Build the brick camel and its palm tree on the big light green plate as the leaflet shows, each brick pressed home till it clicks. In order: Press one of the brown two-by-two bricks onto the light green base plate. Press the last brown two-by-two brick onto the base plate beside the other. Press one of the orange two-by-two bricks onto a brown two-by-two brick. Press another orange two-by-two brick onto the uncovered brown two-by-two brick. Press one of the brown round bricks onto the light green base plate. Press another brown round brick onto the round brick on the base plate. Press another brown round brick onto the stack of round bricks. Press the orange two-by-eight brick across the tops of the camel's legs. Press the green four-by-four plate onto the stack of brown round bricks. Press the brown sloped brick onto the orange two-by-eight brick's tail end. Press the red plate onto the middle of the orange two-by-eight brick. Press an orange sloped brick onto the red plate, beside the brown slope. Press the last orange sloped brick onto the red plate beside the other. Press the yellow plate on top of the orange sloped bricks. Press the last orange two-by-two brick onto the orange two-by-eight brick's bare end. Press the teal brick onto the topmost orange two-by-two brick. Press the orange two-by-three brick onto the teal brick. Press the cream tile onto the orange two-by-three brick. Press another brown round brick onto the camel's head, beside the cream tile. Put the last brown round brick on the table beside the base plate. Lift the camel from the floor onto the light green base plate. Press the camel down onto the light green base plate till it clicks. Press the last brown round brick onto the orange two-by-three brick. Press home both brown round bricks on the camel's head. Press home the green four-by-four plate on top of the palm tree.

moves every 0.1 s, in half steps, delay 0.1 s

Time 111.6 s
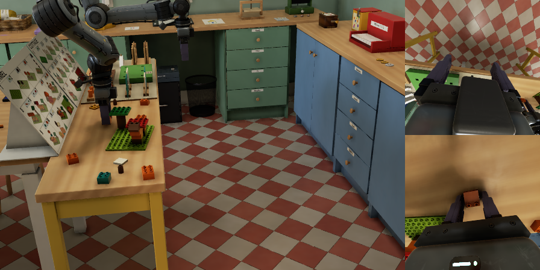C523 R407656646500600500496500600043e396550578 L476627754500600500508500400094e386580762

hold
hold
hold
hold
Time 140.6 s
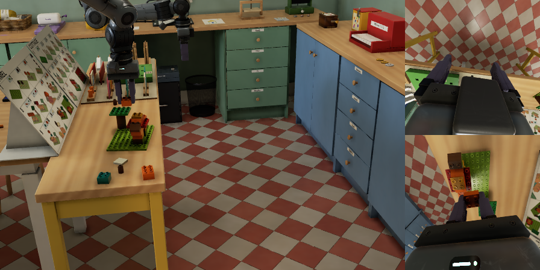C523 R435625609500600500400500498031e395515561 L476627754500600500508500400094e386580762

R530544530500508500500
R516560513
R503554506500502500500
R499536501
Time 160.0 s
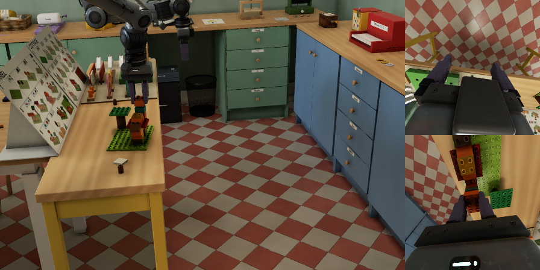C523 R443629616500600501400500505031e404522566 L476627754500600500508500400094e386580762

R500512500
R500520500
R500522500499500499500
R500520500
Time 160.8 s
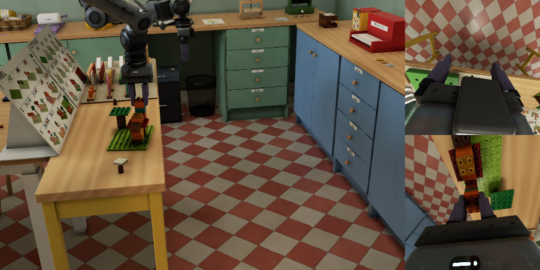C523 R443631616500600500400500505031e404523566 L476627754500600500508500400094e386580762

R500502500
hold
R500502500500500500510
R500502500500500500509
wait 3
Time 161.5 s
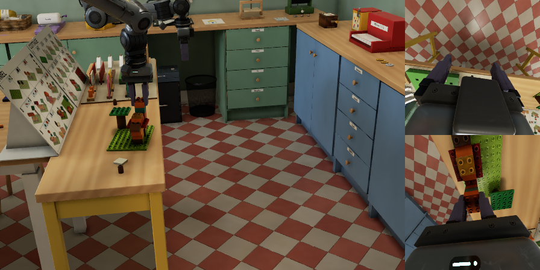C523 R443631616500600500400500505040e404523566 L476627754500600500508500400094e386580762

hold
R499498501
R500486500
R500470500
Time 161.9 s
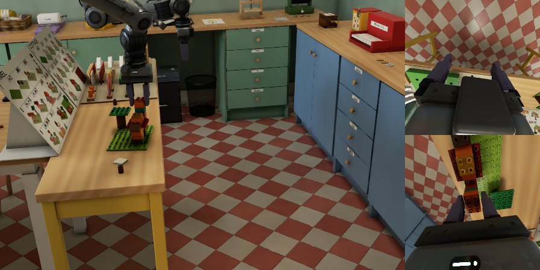C523 R443630617500600500400500505040e404522566 L476627754500600500508500400094e386580762

R500454500
R501446496
R497460483500504500500
R491484466500508500503
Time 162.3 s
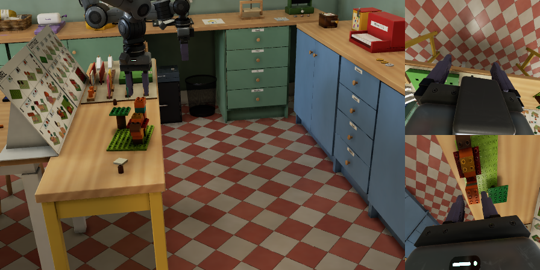C523 R443620616500600500400500505040e402518565 L476627754500600500508500400094e386580762

R487508442500512500500
R483524421500516500500
R480534410500520500500
R480540407500520500500
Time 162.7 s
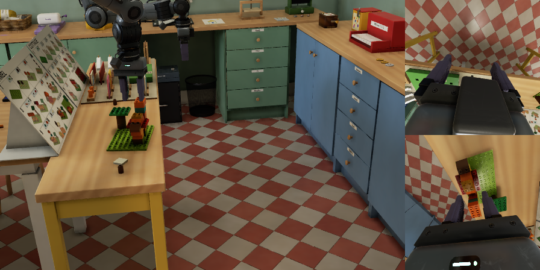C523 R439624599500600500402500518043e392512560 L476627754500600500508500400094e386580762

R480544407500520500500
R478546408500520500500
R480548410500518500500
R481554414500518500500
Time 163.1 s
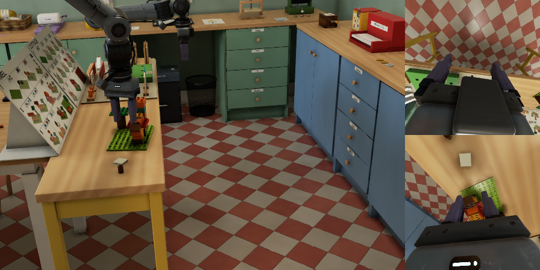C523 R435633580500600500405500531043e388510559 L476627754500600500508500400094e386580762

R483560427500516500500
R487560442499514499500
R491548463499508499500
R496534484
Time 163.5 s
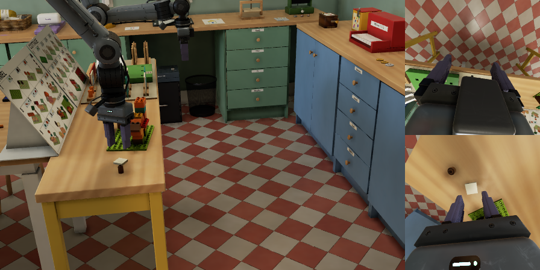C523 R431646565500600500409500542043e389514559 L476627754500600500508500400094e386580762

R499518496
hold
hold
R501506499500502500500
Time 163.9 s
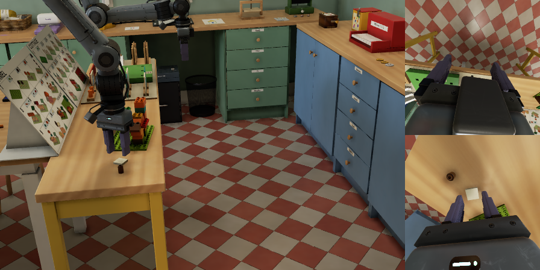C523 R431649564500600500409500542043e390517560 L476627754500600500508500400094e386580762

R501514501e513506504
R500524503
R501532501
R497528500
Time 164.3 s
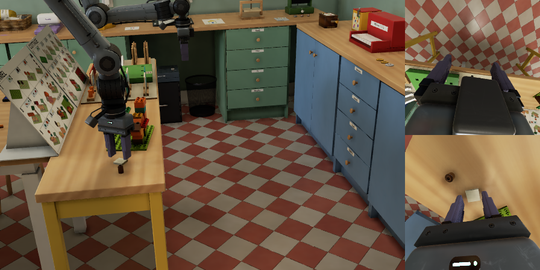C523 R431655564500600500410500543043e393520562 L476627754500600500508500400094e386580762

R500518500
hold
hold
R500500500500500500479
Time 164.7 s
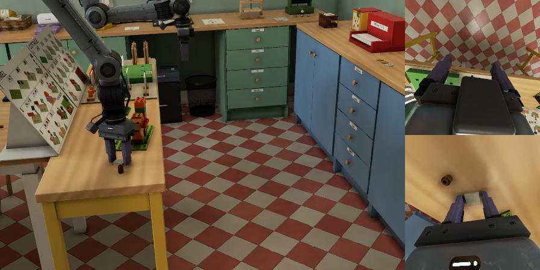C523 R431657564500600500410500543043e394522563 L476627754500600500508500400094e386580762

hold
hold
hold
hold
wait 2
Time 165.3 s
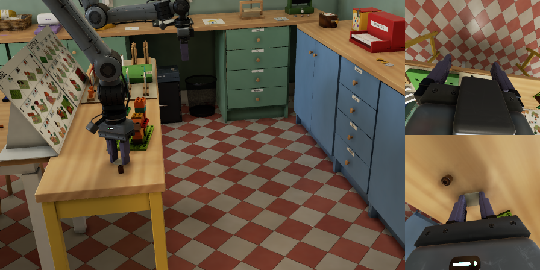C523 R431657564500600500410500543031e394522563 L476627754500600500508500400094e386580762

hold
R500488500
R500470500
R501444504
R503424514500498500500
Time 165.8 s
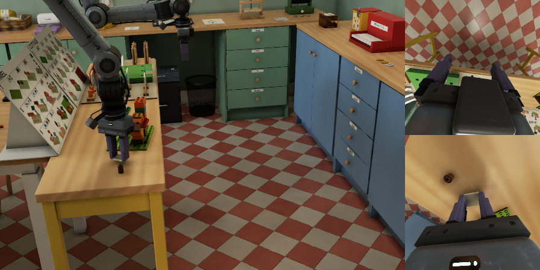C523 R431650565500600500410500543031e391517561 L476627754500600500508500400094e386580762

R509418531500494500500
R509420548501490501500
R514430565501486501500
R517442576500484500500
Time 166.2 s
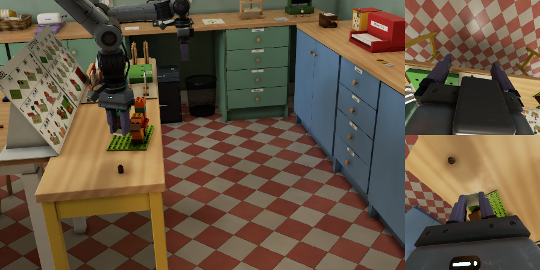C523 R433634573500600500407500538031e386509558 L476627754500600500508500400094e386580762

R519454586500482500500
R520464593501482501500
R520472596500482503500
R520478596500480500500
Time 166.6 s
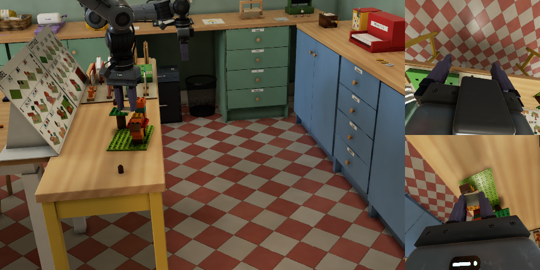C523 R438624595500600500403500523031e390510559 L476627754500600500508500400094e386580762

R520484596500480500500
R520490593500482500500e557536525
R517500579500484500500e554530525
R514508559500488500500
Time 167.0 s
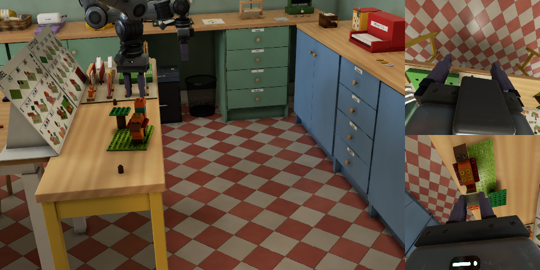C523 R442621615500600500400500509031e402517564 L476627754500600500508500400094e386580762

R507516532500494500500
R501520513
R499514501500498500500
R500504500
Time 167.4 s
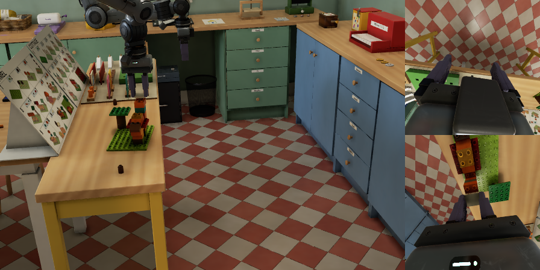C523 R443625620500600500400500506031e405521566 L476627754500600500508500400094e386580762

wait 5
R500502500
R500504500
R500506500
R500508500
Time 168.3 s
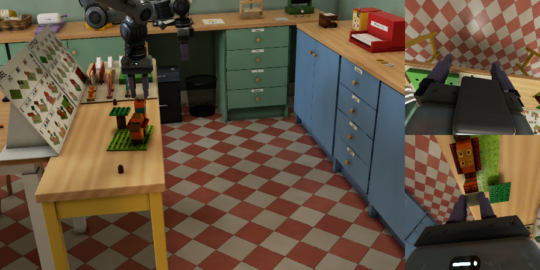C523 R443625620500600500400500505031e405521567 L476627754500600500508500400094e386580762

R500512500
R499520499
R499522499
R497518500
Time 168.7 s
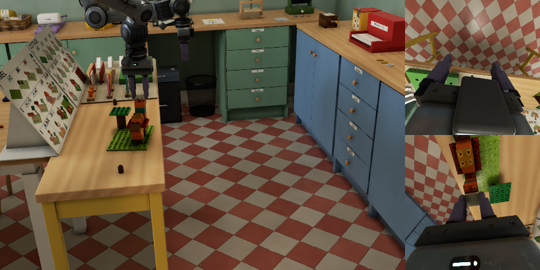C523 R443626619500600500400500505031e405522567 L476627754500600500508500400094e386580762

R497508500
R497502500
hold
hold
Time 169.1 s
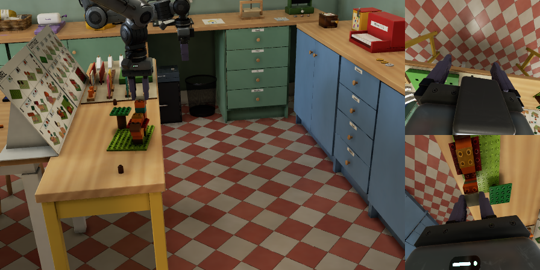C523 R443627620500600500400500505031e405522567 L476627754500600500508500400094e386580762

R499502501500500500510
R499502501500500500509
hold
hold
R500496500
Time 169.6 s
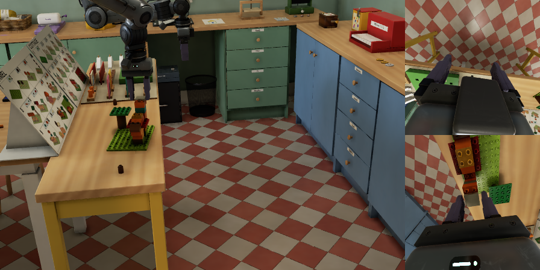C523 R443627620500600500400500505040e405522567 L476627754500600500508500400094e386580762

R501482499
R500470497
R497464486
R496466467
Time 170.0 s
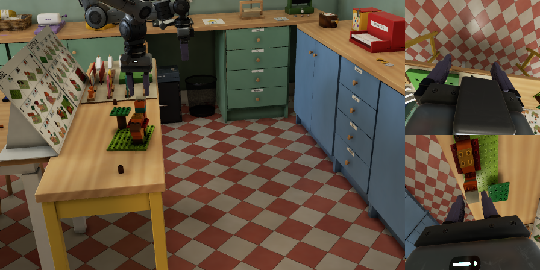C523 R443622619500600500400500505040e404520566 L476627754500600500508500400094e386580762

R494486438501496501500
R490510414501494501487
R485528401500494500500
R487536400500494500500
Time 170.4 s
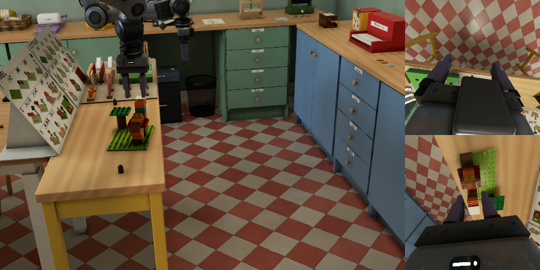C523 R440622601500600500400500501040e394512560 L476627754500600500508500400094e386580762

R488538398500494500500
R488540398499494499500
R487544400499494499500
R487546402500494500500
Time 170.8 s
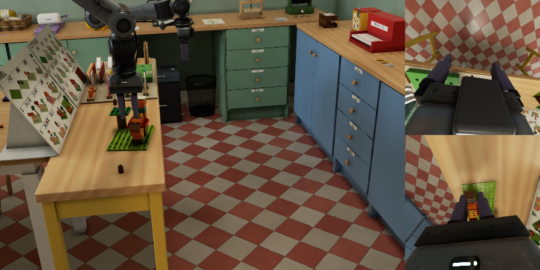C523 R438630581500600500400500497027e389510559 L476627754500600500508500400094e386580762

R488546404500494500500
R490548405499494499500
R488550410499496499500
R488548421500496500500
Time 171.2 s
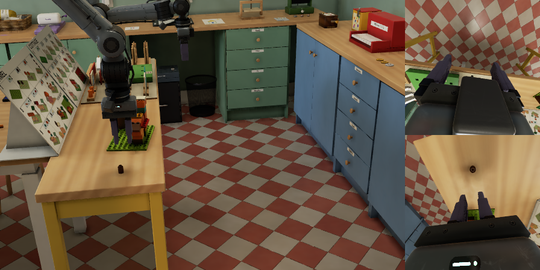C523 R435641559500600500400500493027e389512559 L476627754500600500508500400094e386580762

R494540446
R497530472499498499500
R500516489
hold
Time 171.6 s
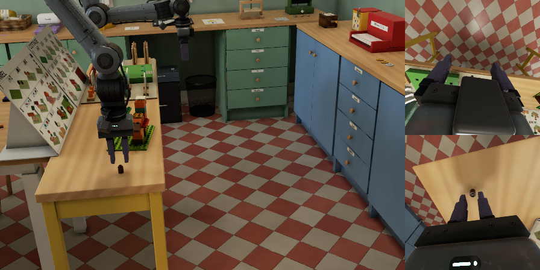C523 R434649549500600500400500490027e392519561 L476627754500600500508500400094e386580762

hold
hold
R500506500
R500512500
R500520500
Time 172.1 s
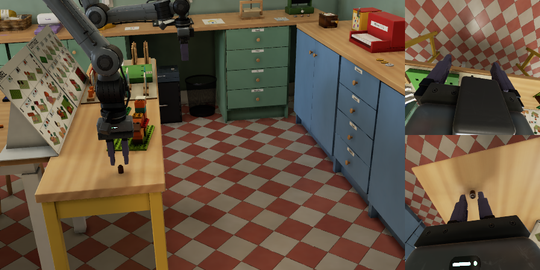C523 R434651549500600500400500491027e392520562 L476627754500600500508500400094e386580762

R500526500e517516508
R500524500
R501514501
hold
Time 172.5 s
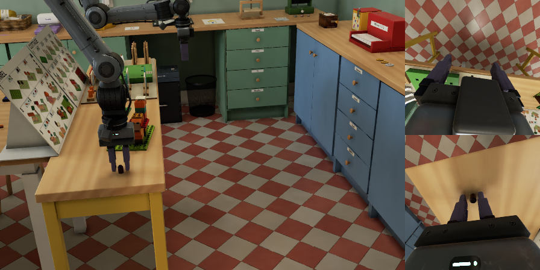C523 R434655549500600500400500491027e395522563 L476627754500600500508500400094e386580762

R499502499
R500500500500500500481
R500500500
hold
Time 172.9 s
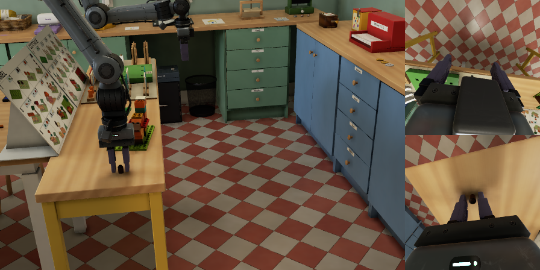C523 R434656549500600500400500491024e395523563 L476627754500600500508500400094e386580762

hold
hold
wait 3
R500486503
R501470507500496500500
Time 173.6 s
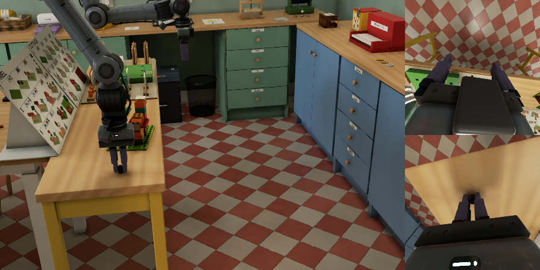C523 R434656549500600500400500491015e395523563 L476627754500600500508500400094e386580762

R503452525501482501500
R507440549501470501500
R507438569500458500500
R509440582500450500500
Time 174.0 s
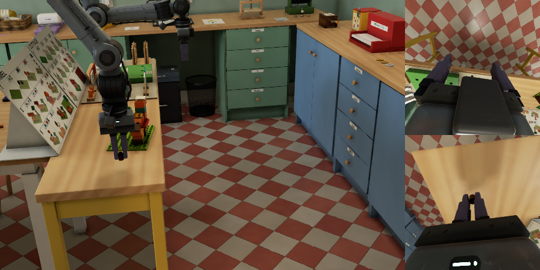C523 R435646555500600500402500478015e391515560 L476627754500600500508500400094e386580762

R510444589501444501500
R510448592501442501500
R509452593500442500500
R510454595500442500500
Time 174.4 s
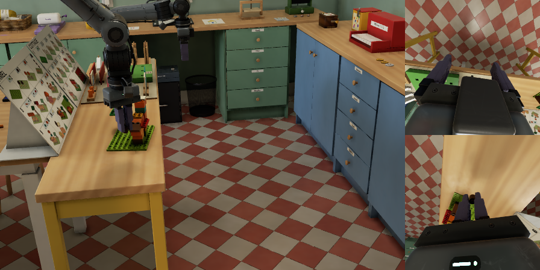C523 R437631577500600500424500435015e388509558 L476627754500600500508500400094e386580762

R509456596501442501500
R510458598501440501500
R512466596501440501500
R510474592500444500500
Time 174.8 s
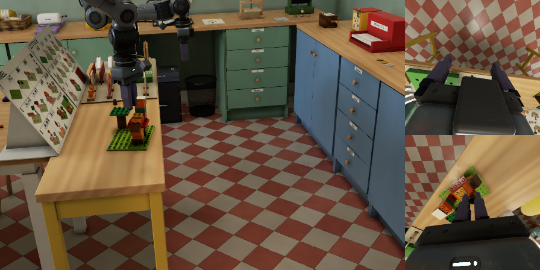C523 R439621598500600500461500408015e393511560 L476627754500600500508500400094e386580762

R507490578500454500500
R506506559500464500500
R503520534501480501500e528516514
R500526511501492501500
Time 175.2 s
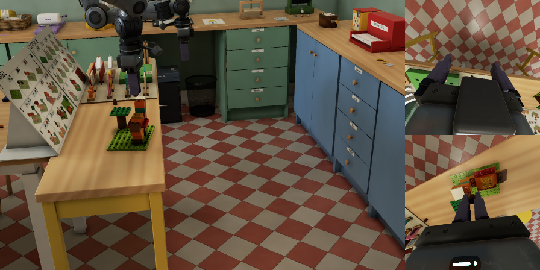C523 R441620614500600500493500400015e401516564 L476627754500600500508500400094e386580762

R501518501
hold
hold
hold
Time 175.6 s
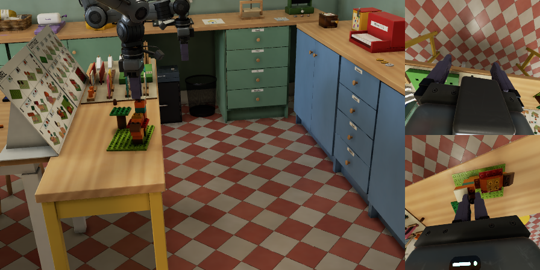C523 R441624614500600500494500400015e402517564 L476627754500600500508500400094e386580762

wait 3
R499502499
R499504499
R500506500
R500506500
R500510500
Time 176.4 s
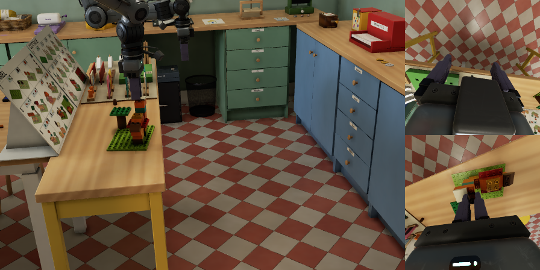C523 R441624614500600500494500400015e402517564 L476627754500600500508500400094e386580762

R500516500
R499520501
R499520501
R499514501
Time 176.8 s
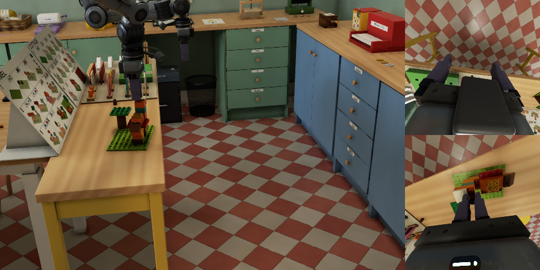C523 R441625614500600501494501400016e402517564 L476627754500600500508500400094e386580762

R499506501
hold
R499506501
hold
